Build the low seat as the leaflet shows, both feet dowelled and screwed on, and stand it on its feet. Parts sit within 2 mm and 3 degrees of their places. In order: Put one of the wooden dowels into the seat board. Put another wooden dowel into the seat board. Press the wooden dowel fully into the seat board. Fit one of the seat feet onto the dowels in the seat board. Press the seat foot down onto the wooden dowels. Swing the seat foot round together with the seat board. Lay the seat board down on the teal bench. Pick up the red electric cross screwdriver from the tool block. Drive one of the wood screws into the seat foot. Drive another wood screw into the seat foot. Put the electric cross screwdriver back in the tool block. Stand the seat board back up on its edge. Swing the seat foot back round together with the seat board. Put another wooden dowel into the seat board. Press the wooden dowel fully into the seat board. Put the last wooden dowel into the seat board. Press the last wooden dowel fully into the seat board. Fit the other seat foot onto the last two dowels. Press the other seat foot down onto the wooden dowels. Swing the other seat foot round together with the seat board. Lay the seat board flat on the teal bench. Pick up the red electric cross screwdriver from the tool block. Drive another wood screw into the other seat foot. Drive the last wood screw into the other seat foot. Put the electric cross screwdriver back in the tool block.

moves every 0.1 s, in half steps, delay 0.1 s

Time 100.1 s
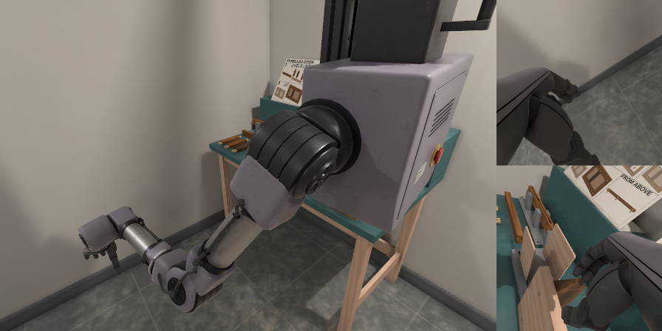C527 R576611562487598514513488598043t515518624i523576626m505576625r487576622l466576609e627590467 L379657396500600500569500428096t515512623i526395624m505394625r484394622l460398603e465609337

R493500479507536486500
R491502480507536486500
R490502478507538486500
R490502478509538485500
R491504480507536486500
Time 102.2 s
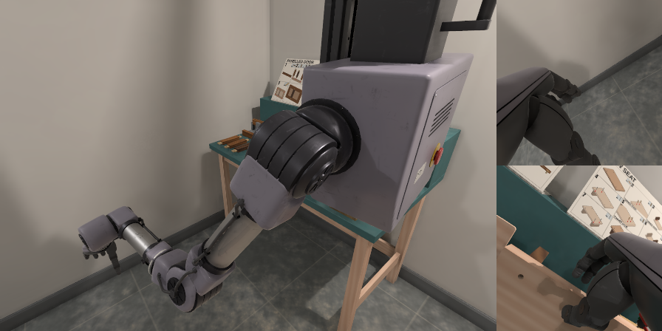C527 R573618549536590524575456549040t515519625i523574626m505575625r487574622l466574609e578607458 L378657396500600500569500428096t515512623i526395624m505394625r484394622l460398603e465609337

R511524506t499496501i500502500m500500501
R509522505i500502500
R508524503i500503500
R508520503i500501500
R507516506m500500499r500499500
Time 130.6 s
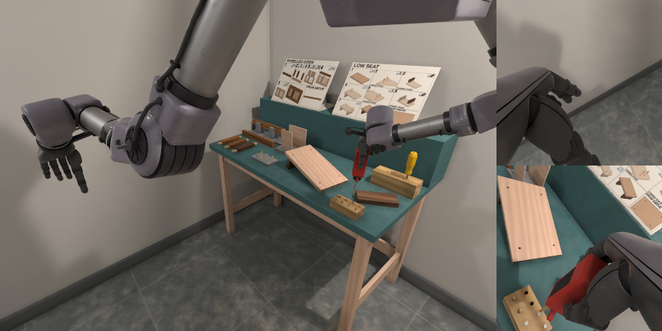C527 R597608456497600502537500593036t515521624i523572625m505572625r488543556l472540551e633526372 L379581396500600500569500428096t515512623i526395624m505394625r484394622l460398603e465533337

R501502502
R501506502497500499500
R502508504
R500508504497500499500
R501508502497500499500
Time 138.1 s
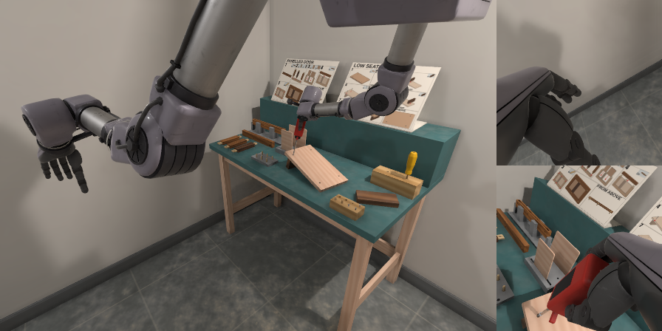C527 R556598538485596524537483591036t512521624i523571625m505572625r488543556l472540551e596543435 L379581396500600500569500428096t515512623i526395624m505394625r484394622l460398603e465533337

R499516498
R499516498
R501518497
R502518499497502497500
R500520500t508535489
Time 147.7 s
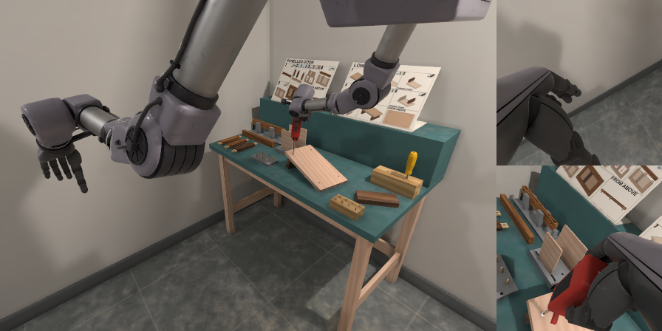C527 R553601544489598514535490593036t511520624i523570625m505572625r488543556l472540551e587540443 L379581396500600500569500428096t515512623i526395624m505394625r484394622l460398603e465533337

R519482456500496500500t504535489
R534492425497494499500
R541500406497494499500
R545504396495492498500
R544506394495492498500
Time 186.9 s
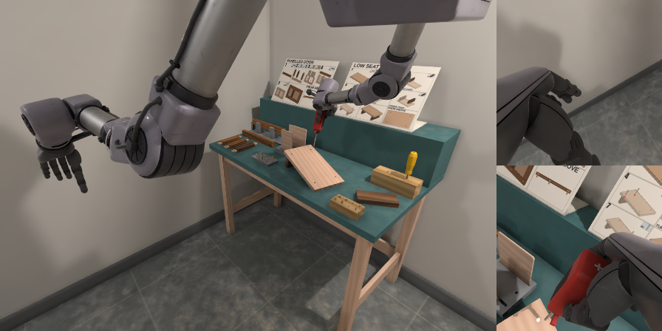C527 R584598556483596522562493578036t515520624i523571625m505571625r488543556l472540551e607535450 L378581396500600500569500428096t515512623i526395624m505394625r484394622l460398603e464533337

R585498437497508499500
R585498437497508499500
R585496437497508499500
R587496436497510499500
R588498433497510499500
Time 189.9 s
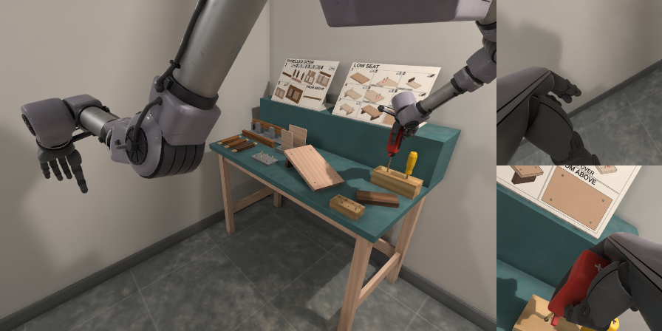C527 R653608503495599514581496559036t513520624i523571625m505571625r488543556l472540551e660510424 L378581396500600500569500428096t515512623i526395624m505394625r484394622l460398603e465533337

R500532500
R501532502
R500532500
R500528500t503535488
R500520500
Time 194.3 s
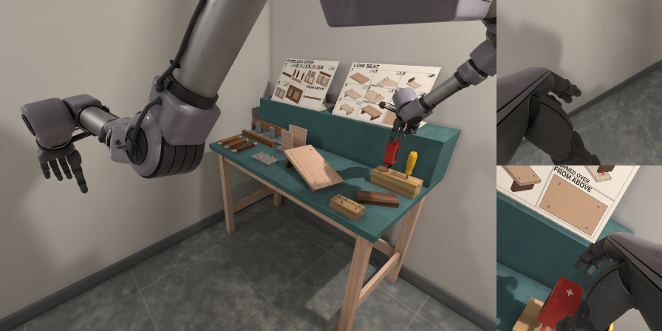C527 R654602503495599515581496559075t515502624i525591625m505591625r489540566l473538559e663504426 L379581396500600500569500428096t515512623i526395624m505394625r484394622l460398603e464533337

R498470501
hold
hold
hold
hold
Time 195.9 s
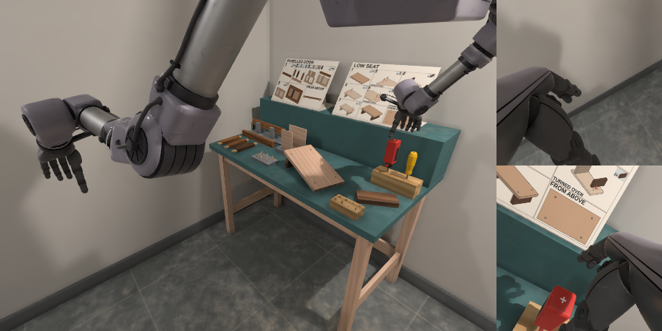C527 R653597503494599514581496559096t515488623i526605625m505606625r484606621l461600604e667493433 L379581396500600500569500428096t515512623i526395624m505394625r484394622l460398603e465533337

R478494519496500511500t500513502i499493501m500494500r501493500l502491504
R459488534491500519500t500515501i499491500m500491500r501490500
R443484548487500528500t500513500i499491499m500489500r501489500l502493503
R437484553486500531500t500511500m500489500r501489500l502493502
R434482557485500534500t500510500i500495499m500489500r501489500l502490501
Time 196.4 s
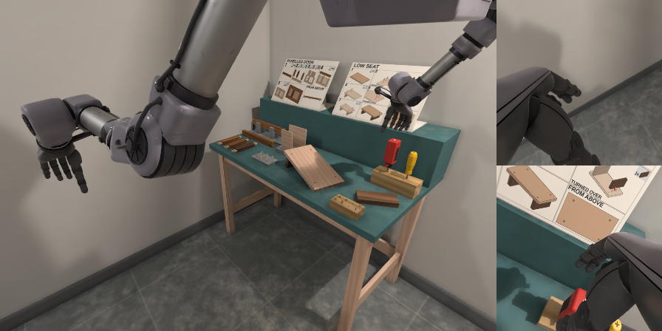C527 R646595509482598509581509559077t515503624i525594626m505597625r485596621l463592608e666487442 L379581396500600500569500428096t515512623i526395624m505394625r484394622l460398603e465533337

R432484558485500534500t500511500i499493500m500489500r501489500l502489500
R433482560485498534500t500507500i499490500m500489500r501489500l502490500
R434484557486500533500i499489500m500489500r501489500l501495500
R435482559486500533500t500502500i499489500m500489500r500495500l501495500
R434486557485500534500t500502500i499494500m500495500r500495500
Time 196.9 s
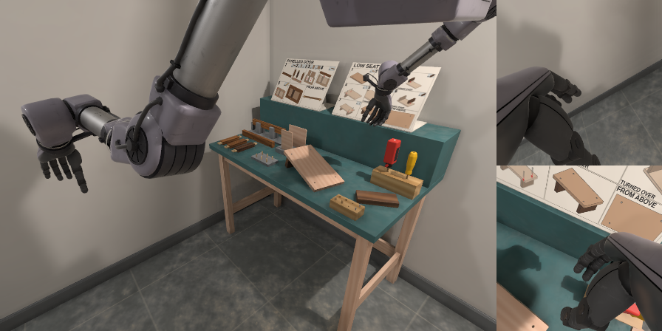C527 R626590525452587496572542555048t515516624i524580625m505578625r487577621l466576609e660484454 L379581396500600500569500428096t515512623i526395624m505394625r484394622l460398603e465533337

R433486555485500534500t500503500i500495500m500496500r500497500
R430486554486500533500t500503500i500496500r500497500l500499500
R431486556486500533500i500499500m500499500
R431486556486500533500t501516497i499492499m500495499
R431486556486500533500t499501500i500499500m500499500
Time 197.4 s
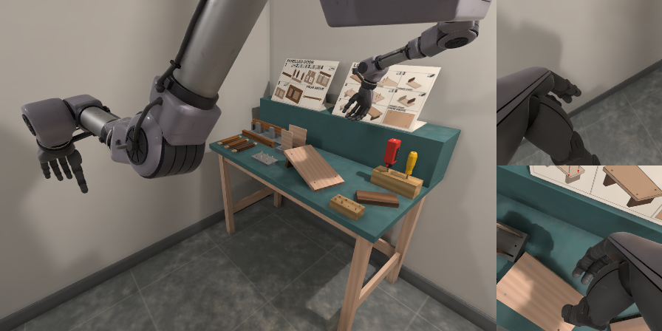C527 R608586539428568486555569547038t516520624i523573625m505572625r487573621l466574609e649501458 L379581396500600500569500428096t515512623i526395624m505394625r484394622l460398603e465533337

R436488552487500530500t499499500m500501500
R445490543489500525500
R460492532493498519500
R481496515
R494498505499500503500
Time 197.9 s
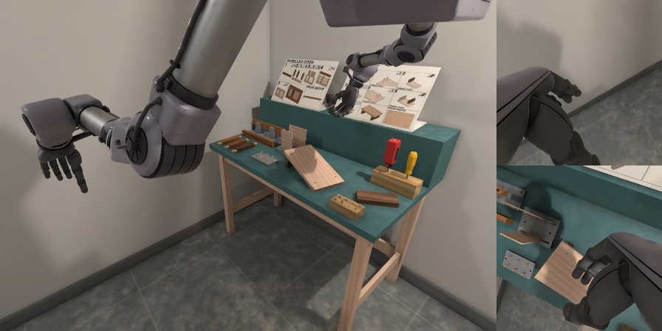C527 R593582549415548480537583541036t515522624i523572625m505573625r487573621l466574609e627511469 L378581396500600500569500428096t515512623i526395624m505394625r484394622l460398603e465533337

hold
hold
R503502501
R502508499e502508499 L500506500e500506500
R500516500e502518499 L500516500e500516500
R500528500e502528499 L500528500e500528500
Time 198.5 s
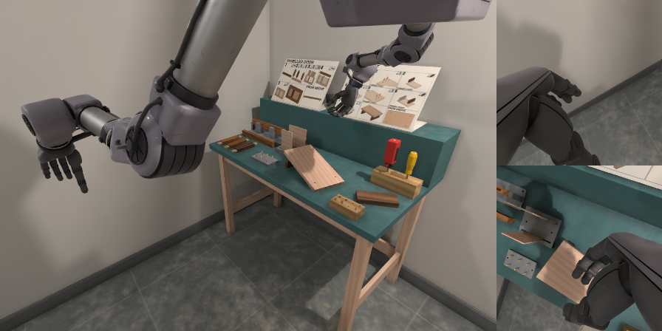C527 R593583549415548480537583541036t515521624i523572625m505573625r487573621l466574609e626511470 L378581396500600500569500428096t515512623i526395624m505394625r484394622l460398603e465533337

R500536500e502536499 L500536500e500538500
R500544500e498544501 L500546500e500544500
R500552500e492546502 L500552500e501544502
R500554500e488548503 L500554500e501544502
R500548500e494544501 L500546500e501542502
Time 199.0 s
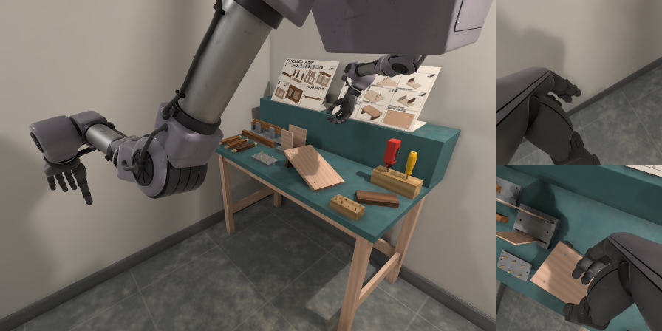C527 R593593549415548480537583541036t515521624i523572625m505573625r487573621l466574609e625521470 L379591396500600500569500428096t515512623i526395624m505394625r484394622l460398603e465543338

R500544500e498542501 L500544500e500542500
R500540500e502542499 L500542500e500544500
R500542500e502542499 L500542500e500544500
R500544500e500544500 L500544500e500544500
R500544500e500544500 L500544500e500544500
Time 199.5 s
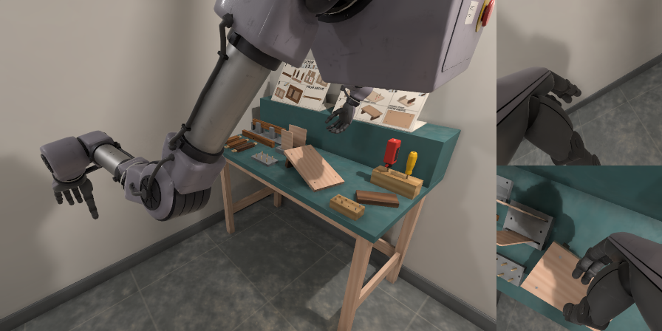C527 R593605549415548480537583541036t515521624i523572625m505573625r487573621l466574609e624532470 L378603396500600500569500428096t515512623i526395624m505394625r484394622l460398603e465554338

R500544500e500544500 L500544500e500544500
R500542500e500544500 L500542500e499544498
R500540500e502542499 L500540500e499544498
R500542500e500544500 L500542500e500544500
R500542500e500542500 L500542500e500542500
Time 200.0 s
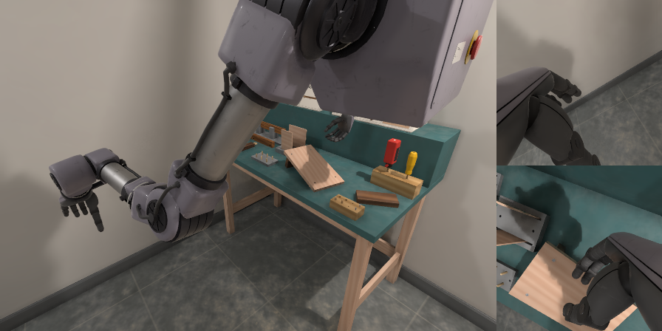C527 R593616549415548480537583541036t515521624i523572625m505573625r487573621l466574609e624543470 L379614396500600500569500428096t515512623i526395624m505394625r484394622l460398603e465565338

R498544501e498544501 L500544500e500542500
R500544500e500544500 L500542500e500542500
R500544500e500544500 L500544500e500544500
R500542500e502544499 L500542500e500544500
R500542500e500544500 L500544500e500544500
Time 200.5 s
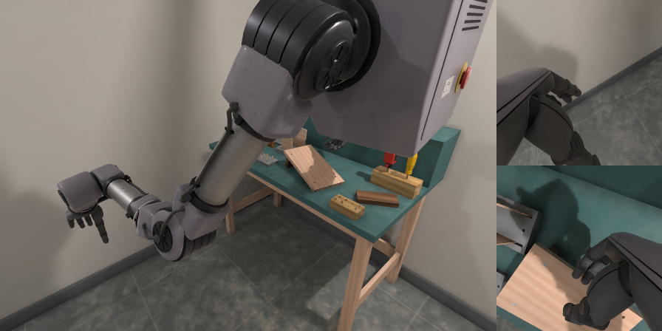C527 R593627549415548480537583541036t515521624i523572625m505573625r487573621l466574609e624555470 L378625396500600500569500428096t515512623i526395624m505394625r484394622l460398603e465576338

R500542500e500542500 L500542500e500542500
R500544500e500542500 L500542500e500542500
R500542500e500544500 L500542500e500544500
R500540500e502544499 L500542500e499544498
R500536500e508542498 L500536500e499544498
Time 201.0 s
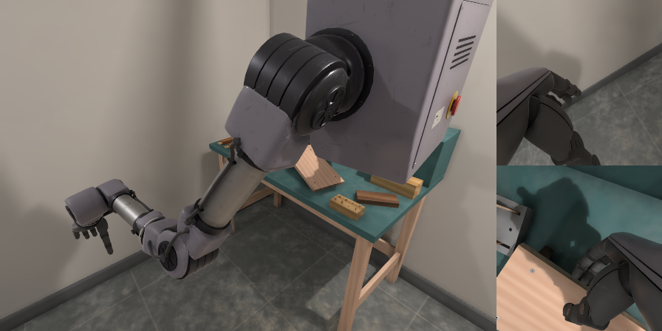C527 R593638549415548480537583541036t515521624i523572625m505573625r487573621l466574609e624566470 L379636396500600500569500428096t515512623i526395624m505394625r484394622l460398603e465587338

R500526500e512534497 L500524500e498538496
R500516500e508522498 L500516500e499524498
hold
hold
hold
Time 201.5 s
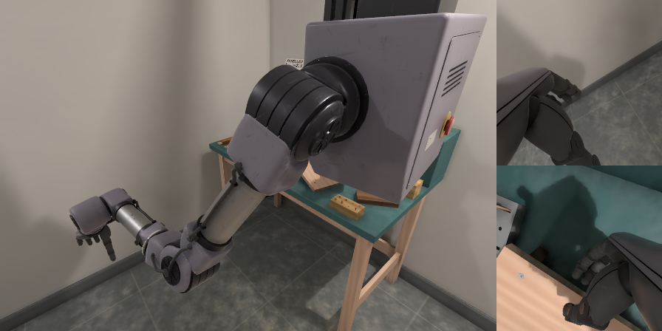C527 R593644549415548480537583541036t515521624i523572625m505573625r487573621l466574609e626573469 L379642396500600500569500428096t515512623i526395624m505394625r484394622l460398603e465595337

hold
hold
R489508496
R479516492
R473520490
R474518492500502500500
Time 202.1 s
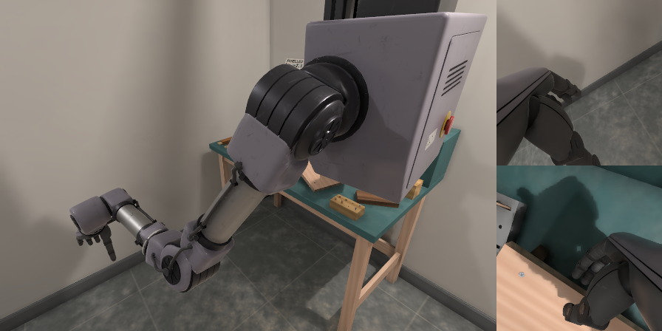C527 R592645549415548480538583541036t515521624i523572625m505573625r487573621l466574609e625574469 L379642396500600500569500428096t515512623i526395624m505394625r484394622l460398603e465594337

R478514495
R480512494
R480510496
R483510497
R490506498
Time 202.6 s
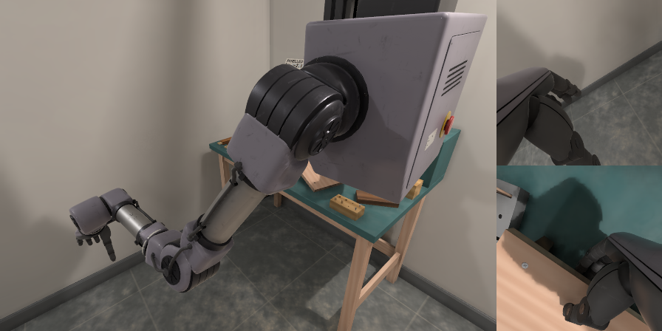C527 R586649547415548480538583540036t515521624i523572625m505573625r487573621l466574609e623577467 L379642396500600500569500428096t515512623i526395624m505394625r484394622l460398603e465594337

hold
hold
hold
Rt500501500i500499500m500498500r500499500l500498500
Rt500504500i500496500m500495500r500495500l501495500
Ri500496500
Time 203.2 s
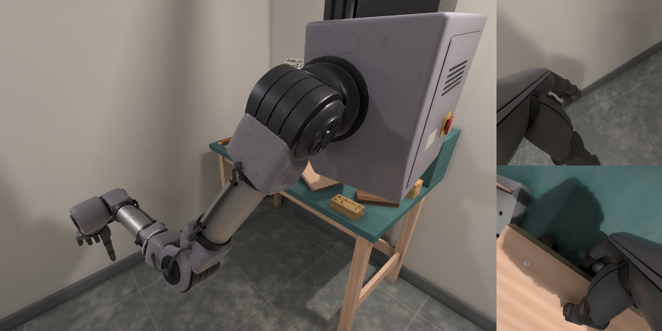C527 R584649547415548481538583540035t515522624i523572625m505572625r487573621l467573609e622578467 L379642396500600500569500428096t515512623i526395624m505394625r484394622l460398603e465595337

Rt500504500i500496500m500495500r500496500l501495500
Rt500503500i500496500m500495500r500496500l500501500
Rt500503500i500496500m500495500r500496500l500501500
Rt500503500i500496500m500495500r500496500
Rt500504500i500495500m500495500r500496500
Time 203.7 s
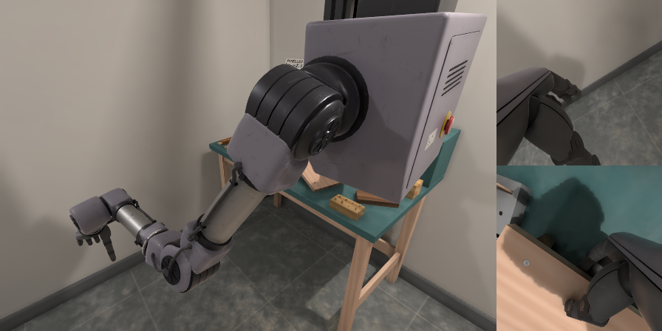C527 R584649547415548481538583540023t515527624i522565625m505564625r488565621l467571609e622578467 L379642396500600500569500428096t515512623i526395624m505394625r484394622l460398603e465594337

Rt500499500i500496500m500495500r500495500
Ri500495500m500500499r500501500
Rt501511497i500495498m500497498r500498499
Rt504534487i499485494m500492496r500496499l500498500
Rt507549473i498476488m500486494r501493498l500497500
Rt508550469i498473487m500484493r501492497l500497500
Rr501491497l500496500
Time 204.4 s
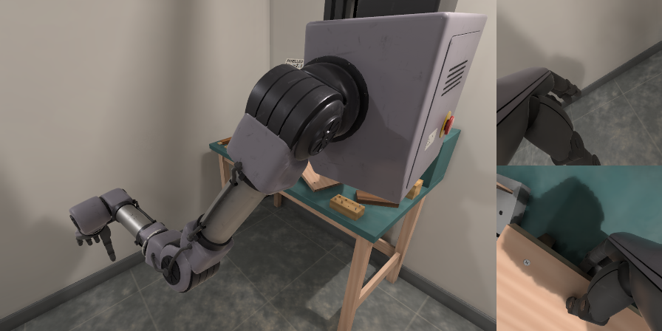C527 R584649547414548480537584540015t514531623i522561625m505561625r488563622l467571609e622577467 L379642396500600500569500428096t515512623i526395624m505394625r484394622l460398603e465594337

Ri498473487m500483492l500496500
Rl500496500
Rl500496500
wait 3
R503502501
hold
Rt509548470l500496499
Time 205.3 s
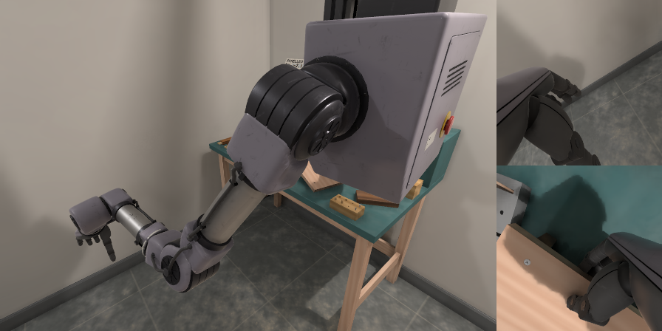C527 R584649547414547480536584540014t514532623i522561625m505561625r488563622l467570610e622577467 L378642396500600500569500428096t515512623i526395624m505394625r484394622l460398603e465594337

Rm500484492l500496499
Rl499496499
Rl499497500
R500496500501500493500l499497500
R495486498504500485500l499497500
R489472496508500474500r501491497l499496500
R481462493512500468500l499496500
R475456489513502466500l499496500
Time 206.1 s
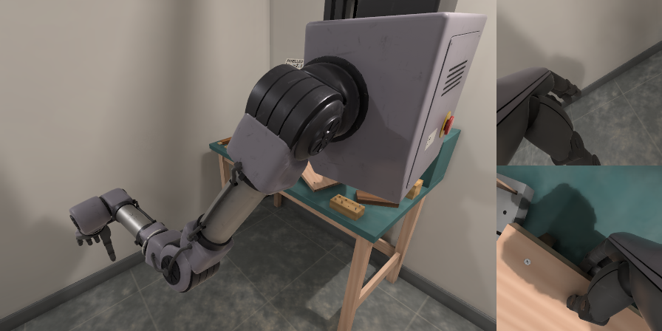C527 R583647546418554481543580543014t514532623i522561625m505561625r488563622l467570609e626578465 L379642396500600500569500428096t515512623i526395624m505394625r484394622l460398603e465595337

R471456489512502464500r501490496l499496499
R468460488514500463500l499496499
R464460488514500463500l499496500
R463464486514500463500l499497500
R460466485513502461500l499497500
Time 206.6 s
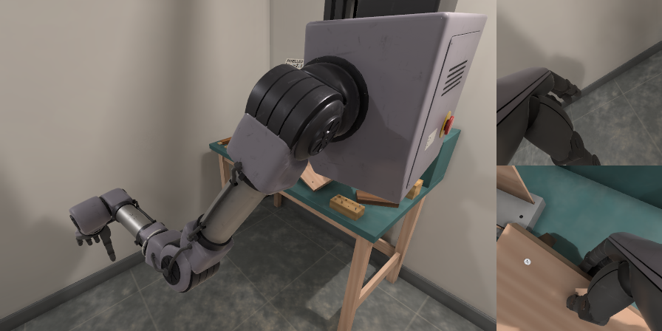C527 R577638544435575488561561550014t515532623i522561625m505561625r488563622l467570609e627581460 L378642396500600500569500428096t515512623i526395624m505394625r484394622l460398603e465594337

R458470484513502461500l499496500
R456474485514500463500l499496500
R455476483514500463500l499496500
R452480482512502464500l499496499
R452482482511502462500l499496499
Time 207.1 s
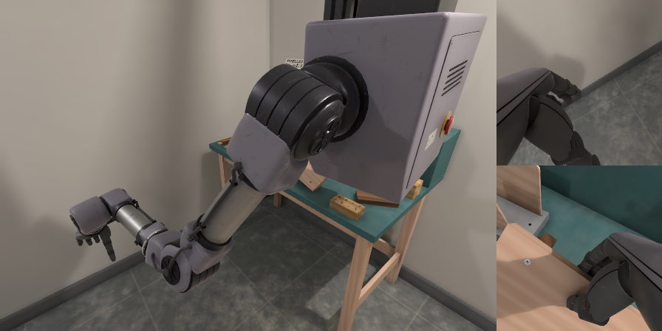C527 R567630540463593500577531556014t515532623i522561625m505561625r488562622l467569609e607593456 L378642396500600500569500428096t515512623i526395624m505394625r484394622l460398603e465595337

R450486481513500461500l498497499
R450490481513500461500r501491497l498497500
R447494480513500461500l498498500
R446498479514500463500l498498500
R446502479514500463500l498498500
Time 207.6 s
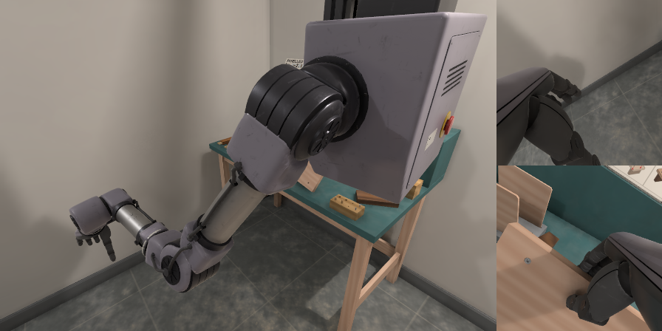C527 R556626536493599510582500557014t515532623i522561625m505560625r488562621l468568609e580598448 L378642396500600500569500428096t515512623i526395624m505394625r484394622l460398603e465595337

R451504481513500466500
R458504484512500468500t508546471i498472486l500498500
R465498490511500475500t507543473i497470485m500484492l500498500
R470500492509500481500
R478496495507500486500
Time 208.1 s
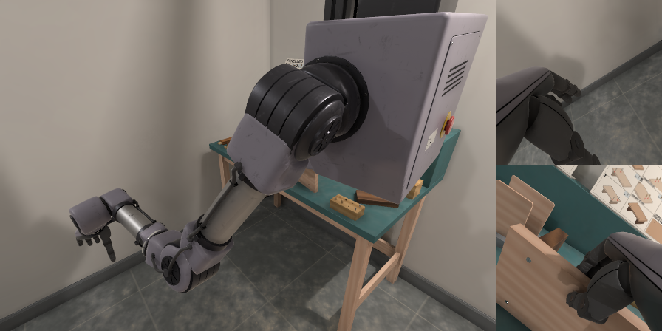C527 R546627531520596520578472556011t517535623i522562625m505560625r488558620l468565609e563597442 L379642396500600500569500428096t515512623i526395624m505394625r484394622l460398603e465595337

R490486498t506544473l500498500
R498474501
R502460504
R517458512498500501500
R540468525496500502500t505544473l500499500
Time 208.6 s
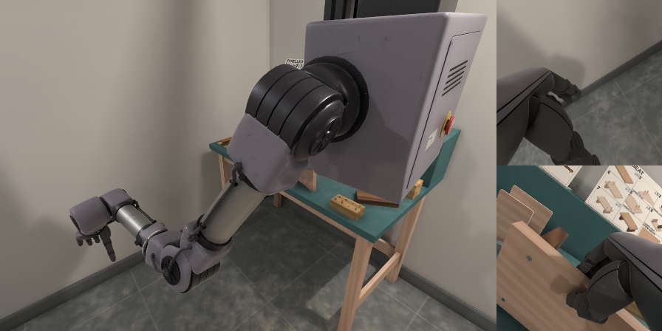C527 R543624531526594523576466555011t517535623i522562625m505559625r488558621l469563609e560596441 L379642396500600500569500428096t515512623i526395624m505394625r484394622l460398603e465595337

R564480539495502504500
R575490543495502504500
R576494545494504505500
R573498544493504503500l500499500
R574496545495502503500
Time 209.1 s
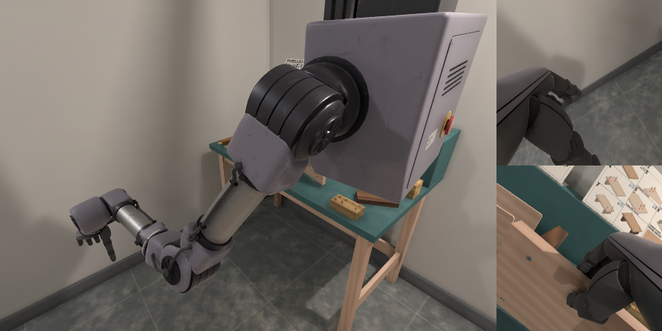C527 R558620539522596518579472555011t516534623i522561625m505560625r488559621l469562609e571596449 L379642396500600500569500428096t515512623i526395624m505394625r484394622l460398603e465595337

R576496545495502504500
R569494541495502504500
R554494532495502504500
R534498522
R516506510
